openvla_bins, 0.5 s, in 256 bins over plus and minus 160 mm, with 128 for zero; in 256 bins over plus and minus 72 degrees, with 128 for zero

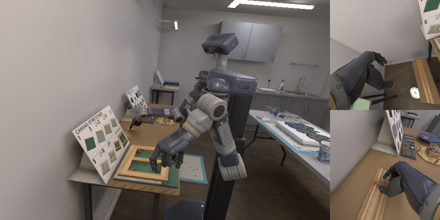R -268 133 1392, -55 78 30, 10 -29 95, 14, tips 15 26 124, 15 66 125, 6 44 74, -10 40 66, -21 39 59. L 8 181 567, -10 95 31, 94 -1 33, 58, tips 15 -10 125, 23 -83 125, 7 -83 125, -10 -40 66, -22 -39 59. Base. Camera 626, 9 -95 -31

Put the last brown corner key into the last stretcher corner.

126 142 135 129 122 126 36 128 128 128 128 128 128 128 128 128 128 128 128 128 128 128 128 128 128 128 128 128 155 128 128 128 128 128 128 128 128 128 128 128 128 128 128 128 128 128 128
